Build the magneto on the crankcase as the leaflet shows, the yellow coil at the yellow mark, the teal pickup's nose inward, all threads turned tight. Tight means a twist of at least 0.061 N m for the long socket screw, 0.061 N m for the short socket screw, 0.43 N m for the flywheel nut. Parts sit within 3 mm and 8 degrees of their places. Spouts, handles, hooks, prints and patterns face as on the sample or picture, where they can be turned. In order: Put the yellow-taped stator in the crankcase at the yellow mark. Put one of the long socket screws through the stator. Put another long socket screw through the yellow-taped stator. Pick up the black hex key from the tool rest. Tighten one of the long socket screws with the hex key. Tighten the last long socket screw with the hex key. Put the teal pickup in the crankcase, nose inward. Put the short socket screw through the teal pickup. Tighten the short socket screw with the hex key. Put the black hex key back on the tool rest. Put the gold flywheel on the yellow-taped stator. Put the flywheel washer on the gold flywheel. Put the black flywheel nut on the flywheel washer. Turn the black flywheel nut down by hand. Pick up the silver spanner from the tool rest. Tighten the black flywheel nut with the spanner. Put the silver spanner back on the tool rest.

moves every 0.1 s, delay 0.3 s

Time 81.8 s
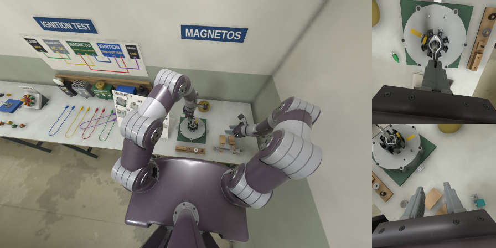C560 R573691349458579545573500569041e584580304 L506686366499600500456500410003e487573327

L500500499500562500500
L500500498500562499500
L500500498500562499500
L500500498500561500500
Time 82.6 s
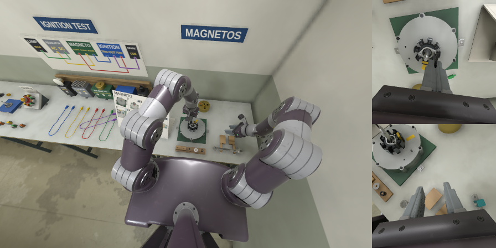C560 R573691349458579545573500569041e584580304 L506686366500600500421500561003e487573327

L499501498500561500500
L499501498500561500500
L498501498500562500500
L498501498500562499500
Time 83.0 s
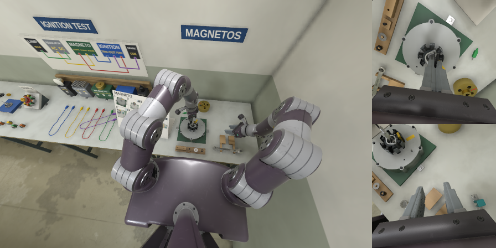C560 R573691349458579545573500569041e584581304 L506686365500600500498500600003e487573327

L498501499500562499500
L498501499500562499500
L498501499501561500500
L498501499501559500500
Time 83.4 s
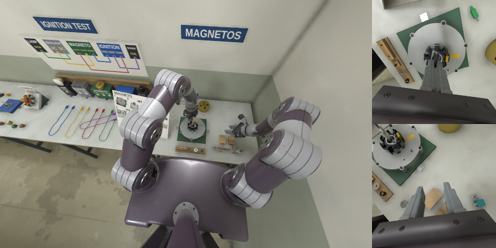C560 R573691349458579545573500569041e584580304 L506686365500600500577500564003e487573327

L498501499500546500500
L498500499500530499500
L498497499500514499500
L499494499500502500500
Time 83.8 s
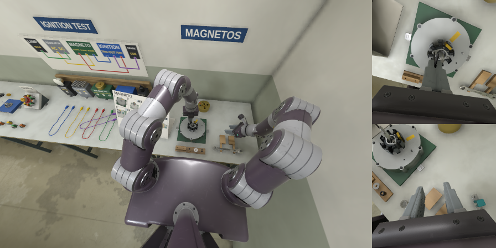C560 R573691349458579545573500569041e584580304 L506686365499600500599501489003e487573327

L499494499500483501500
L500497499500465500500
L500499499500451500500
L500499499500443500500
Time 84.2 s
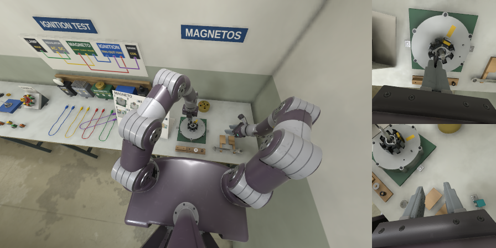C560 R573691349458579545573500569041e584580304 L505684365500600500599500486003e487572326

L500499499500440500500
L500499500499439500500
L500499500499439500500
L500499500500438501500
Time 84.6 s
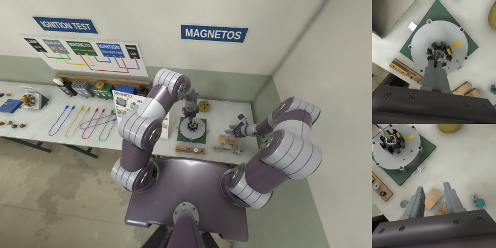C560 R573691349458579545573500569041e584580304 L506684365500600500580500560003e487572326

L499499499500438501500
L499499500500439500500
L499499500500439500500
L499500500500438500500
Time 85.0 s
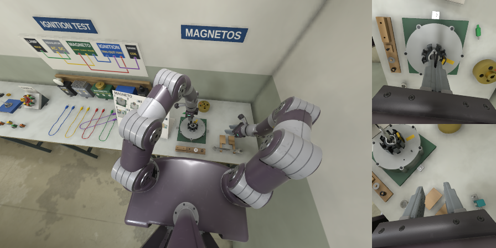C560 R573691349458579545573500569041e584580304 L506684365500600500504500600003e487572326

L499500500500438500500
L499499500499438500500
L499499500499438500500
L498499499500438500500
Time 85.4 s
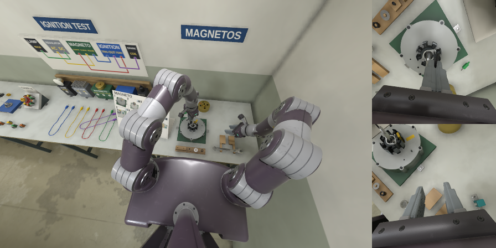C560 R573691349458579545573500569041e584580304 L506684366500600500425500567003e487573326

L498499499500439500500
L498499499500439500500
L498499499500438500500
L498499499500438500500
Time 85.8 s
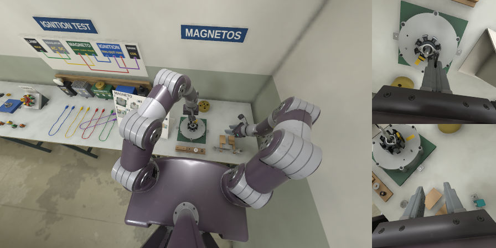C560 R573691349458579545573500569041e584580304 L506684366500600500401500484003e487573327

L498499499500438500500
L498499499500439500500
L498499499500439500500
L498500498500441500500
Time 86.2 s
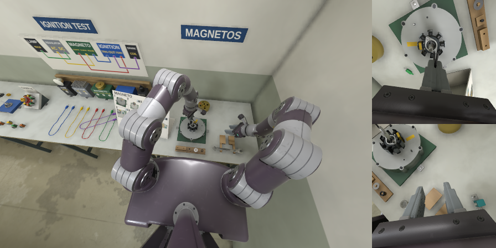C560 R573691349458579545573500569041e584580304 L506684366500600500451500413003e486573327

L499500498500456500500
L499500499500475500500
L499501499500489500500
L499502499
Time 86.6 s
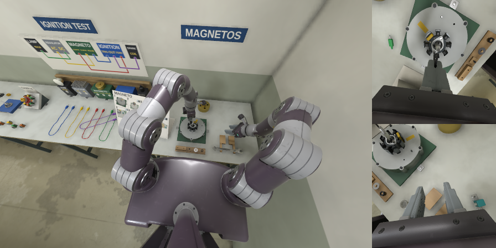C560 R573691349458579545573500569041e584580304 L505684365500600500522500402003e486572327

L499503499
Le502501506
L499502499
hold
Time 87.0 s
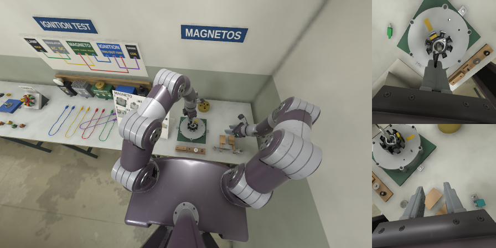C560 R573691349458579545573500569041e584580304 L505685366500600500536500407003e487573327

hold
L499500500500515500500
L499500500500531500500
L500500500500546500500
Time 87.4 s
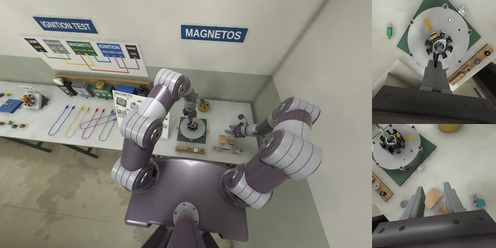C560 R573691349458579545573500569041e584580304 L505686366500600500536500407003e487573328

L500501500501556499500
L500501500501561499500
L500501499500562499500
L500501499500562500500
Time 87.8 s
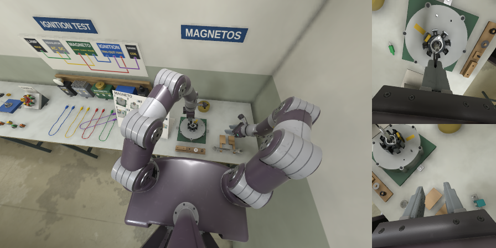C560 R573691349458579545573500569041e584580304 L505686366499600500488500401003e487573328

L500501499500562500500
L500501499500563499500
L500501498500563499500
L500501498500562500500
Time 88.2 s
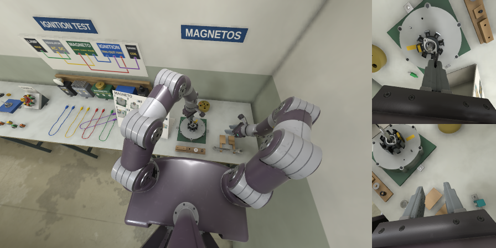C560 R573691349458579545573500569041e584581304 L506686366500600500410500456003e487573328

L500501498501562500500
L500501498500562500500
L499501498500562500500
L499501498500562499500
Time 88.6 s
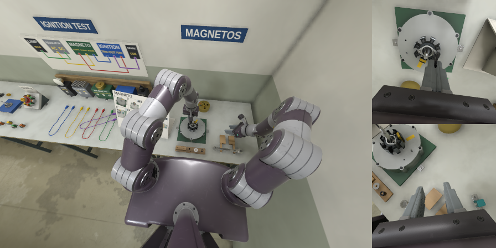C560 R573691349458579545573500569041e584580304 L506686366500600500409500542003e487573327

L499501498500562499500
L499501498500562500500
L499501498501563500500
L498501498501563499500
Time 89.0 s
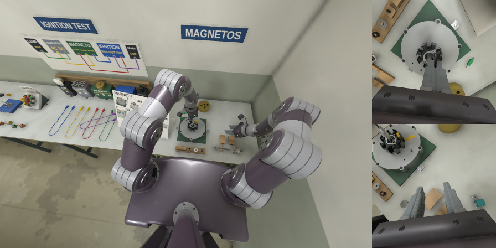C560 R573691349458579545573500569041e584580304 L506686366500600500476500597003e487574327

L498501498500562499500
L498501498500562500500
L498501499500562500500
L498501499500562500500
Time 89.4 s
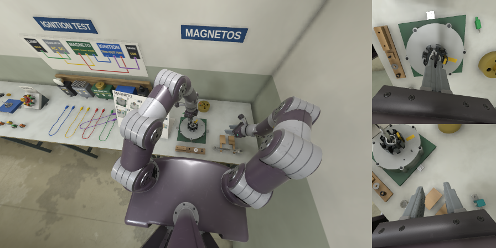C560 R573691349458579545573500569041e584580304 L506686365500600500560500580003e487573327

L498501499501560499500
L498501499501547499500
L498500499500530500500
L498497499500515500500
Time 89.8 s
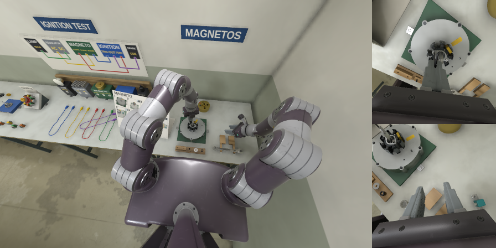C560 R573691349458579545573500569041e584580304 L506686365500600500600500505003e487573327

L499495499500503500500
L499494499500484500500
L499496499500467500500
L500499499500453500500
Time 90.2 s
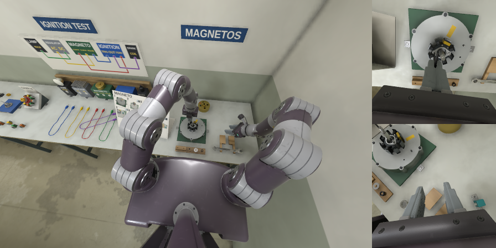C560 R573691349458579545573500569041e584580304 L505686365500600500597500477003e487573327

L500500499500445500500
L500499499500442501500
L500499499499441500500
L500499499499441500500
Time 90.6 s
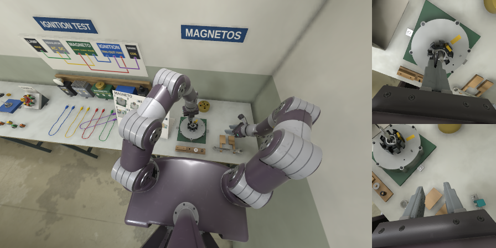C560 R573691349458579545573500569041e584580304 L506685365500600500592500539003e487572327

L500499500500441500500
L500499500500441501500
L500499500500440500500
L499499500500440500500
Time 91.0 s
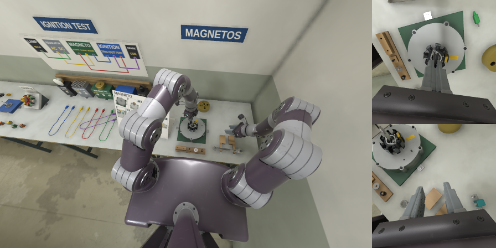C560 R573691349458579545573500569041e584580304 L506684365500600500532500595003e487572326

L499499500500441500500
L499500500499441500500
L499500500499440500500
L498499500500440500500
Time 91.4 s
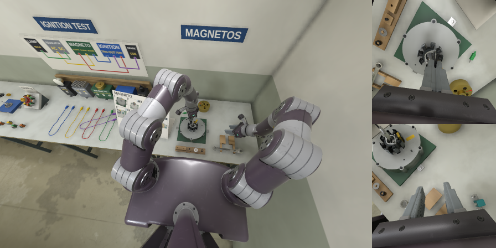C560 R573691349458579545573500569041e584580304 L506684365500600500449500586003e487573326

L498499500500441500500
L498499499500441500500
L498499499500441500500
L498499499500440500500
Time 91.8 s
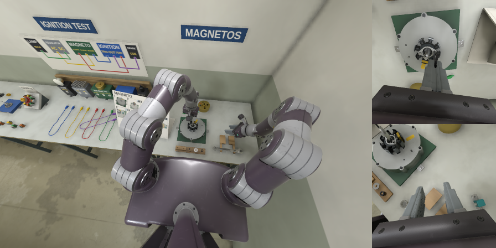C560 R573691349458579545573500569041e584580304 L506685366500600500404500528003e487573327

L498499500500443500500
L498500499500459500500
L499501499500476500500
L499501499500489500500
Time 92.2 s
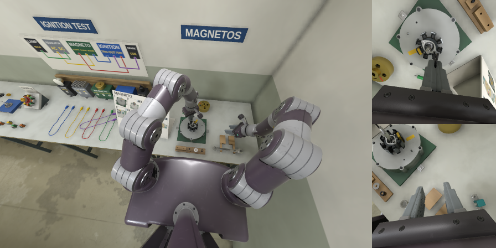C560 R573691349458579545573500569041e584580304 L506685366500600500421500438003e487573327

L499501499
L499502499
L499503499
hold
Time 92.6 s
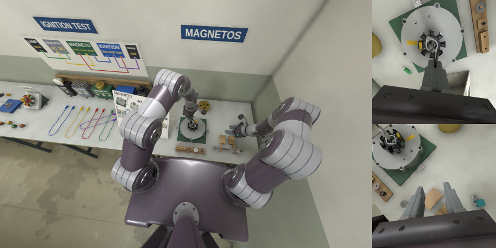C560 R573691349458579545573500569041e584580304 L506685366500600500437500422003e487573327

hold
L499501499500514500500
L500501499500531500500
L500501499500546499500
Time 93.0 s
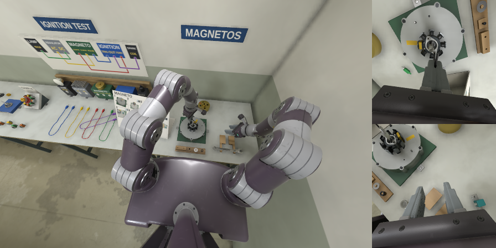C560 R573691349458579545573500569041e584580304 L506686366500600500437500422003e487574327

L500501499500556499500
L500501499500561499500
L500501499501562500500
L500501498501562500500
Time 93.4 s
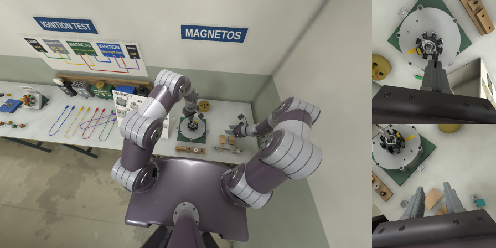C560 R573691349458579545573500569041e584580304 L506686366500600500405500470003e487574327

L500501498500562500500
L500501498500562499500
L499501498500562499500
L499501498501562499500
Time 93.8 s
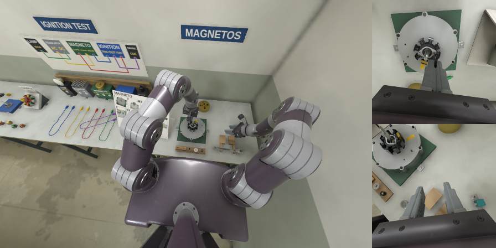C560 R573691349458579545573500569041e584580304 L506686366500600500411500545003e487574327

L499501498501563500500
L499501498500563500500
L499501498500562500500
L498501498500562499500
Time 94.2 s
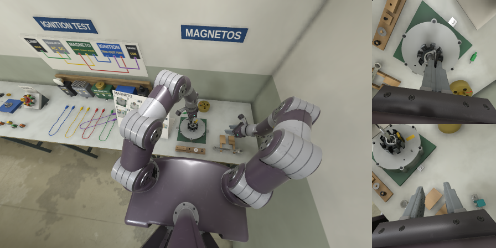C560 R573691349458579545573500569041e584580304 L506686366500600500489500599003e487574327

L498501498500559499500
L498501498500546499500
L498501498501531500500
L498501498500516500500
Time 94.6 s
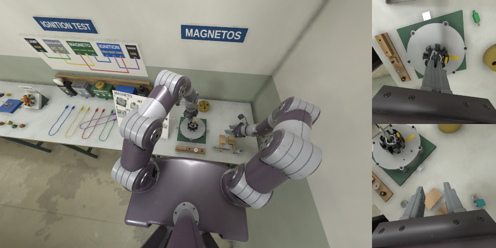C560 R573691349458579545573500569041e584580304 L506686365500600500569500572003e487574327

hold
hold
hold
L499501499500495500500
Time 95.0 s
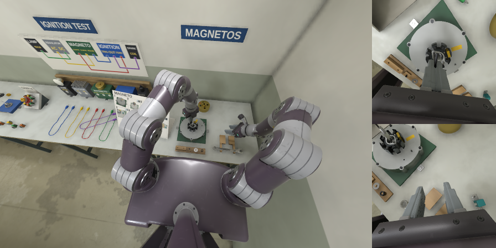C560 R573691349458579545573500569041e584580304 L506686365500600500586500551003e487574327

L499500499500489500500
L499499499500491500500
L499497499500495500500
L499492499500492500500
R499499499 L500488499500484500500
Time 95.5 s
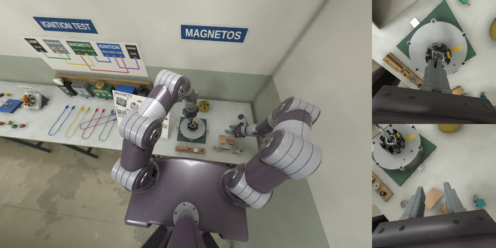C560 R573691349458579545573500569041e584580304 L506686365500600500581500559003e487574327

L500485499500470500500
L500484499501456499500
L500483498501447499500
L500483498500444498500
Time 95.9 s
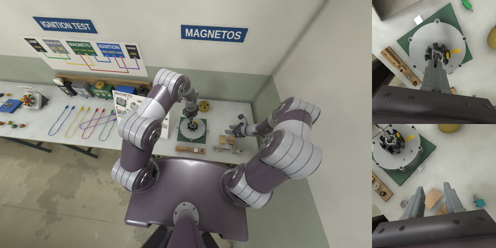C560 R573691349458579545573500569041e584580304 L506683365500600500569500572003e486571325

L501483499500443498500
L502483499500443498500
L503483498500443497500
L504484498500443496500
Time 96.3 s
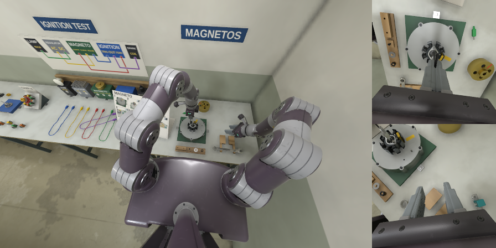C560 R573691349458579545573500569041e584580304 L507676365502600503500497600003e485566322

L506486498500444496500
L508489498499444496500
L510495498498444496500
L511501498498445497500
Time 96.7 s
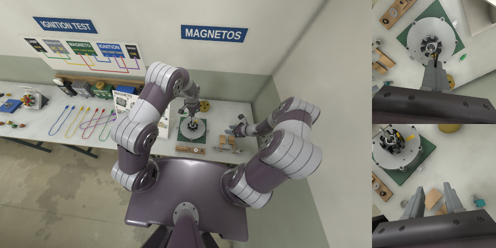C560 R573691349458579545573500569041e584580304 L509669365503600505427499568003e484561319

L509508498497445498500
L507512499497444498500
L505514500497443498500
L504515500497443498500
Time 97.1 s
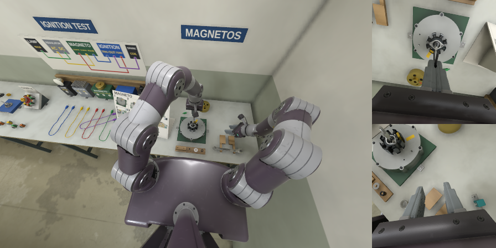C560 R573691349458579545573500569041e584580304 L513669364503600506400503495003e487562319

L502515499497442499500
L501516499497442499500
L501515499498444500500
L501514500498447500500
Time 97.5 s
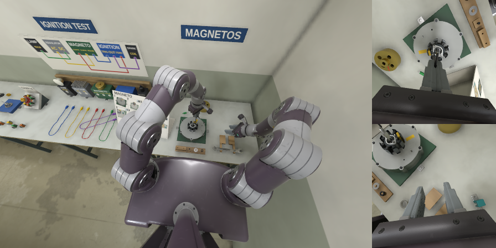C560 R573691349458579545573500569041e584580304 L516675364501600503436503423003e490568322

L500511499499459501500
L499507499499472500500
L499502499500486500500
L499500499500495500500
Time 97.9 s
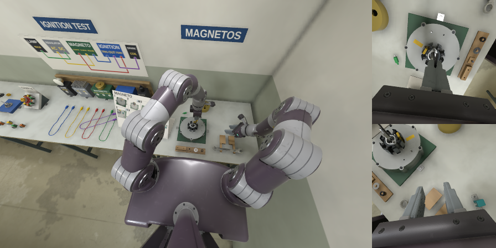C560 R573691349458579545573500569041e584580304 L516681365500600501500501400003e492572324

hold
hold
L498501499
L498503498
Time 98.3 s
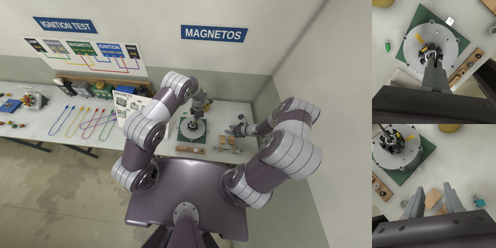C560 R573691349458579545573500569041e584580304 L516683365500600500526500404003e492574325

L498503498
hold
hold
hold
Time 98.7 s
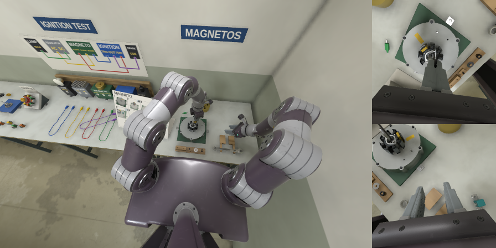C560 R573691349458579545573500569041e584580304 L516684364500600500526500403003e492574325

L499501500
L499503500
hold
hold
hold
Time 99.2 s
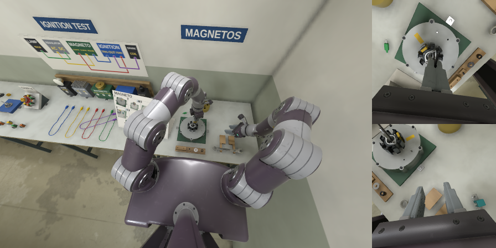C560 R573691349458579545573500569041e584580304 L516685364500600500526500403003e492575325

L499499499500514500500
L499500500500531500500
L499500500500546499500
L499500500501555499500
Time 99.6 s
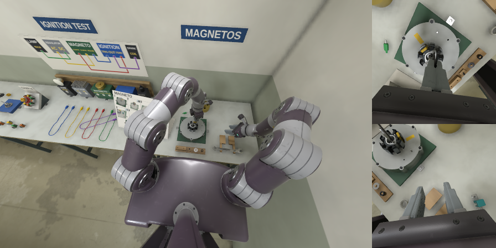C560 R573691349458579545573500569041e584580304 L516685364500600500519500402003e493575325

L499500500501560499500
L500500500501562500500
L500500500500562500500
L500500500500561500500
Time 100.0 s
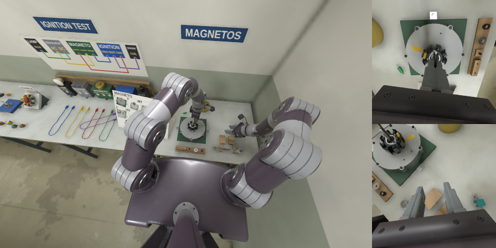C560 R573691349458579545573500569041e584581304 L516685365500600500447500415003e492575325

L500500499500561499500
L500500499501562499500
L500500498501562500500
L500499498501561500500
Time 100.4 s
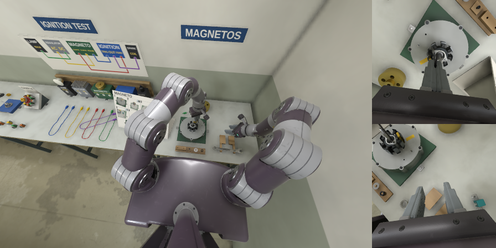C560 R573691349458579545573500569041e584580304 L517685365500600500401500487003e493576325

L500499499500561500500
L499499499500561500500
L499499498500561499500
L499499498501562499500
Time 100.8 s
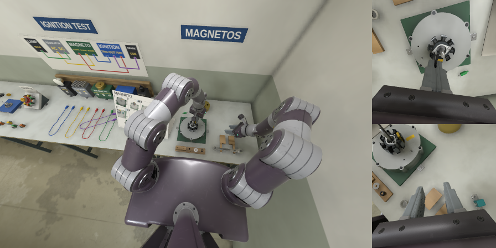C560 R573691349458579545573500569041e584581304 L517685365500600500427500569003e493576325

L499500498501562500500
L499500498500561500500
L498500498500561500500
L498500498500562499500
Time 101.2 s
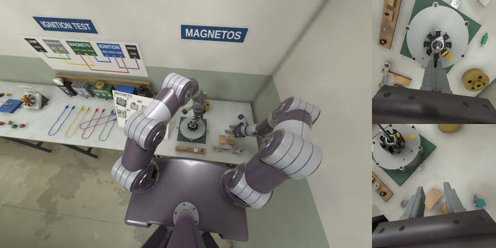C560 R573691349458579545573500569041e584580304 L517685364500600500496500600003e493576325

L498500498500562499500
L498500499500561500500
L498499499501561500500
L498499499501559499500
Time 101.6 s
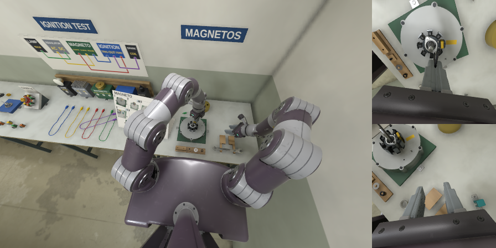C560 R573691349458579545573500569041e584581304 L517685364500600500582500557003e493576325

L498499499500546499500
L498499500500529500500
L499496499500514500500
L499493499500502500500
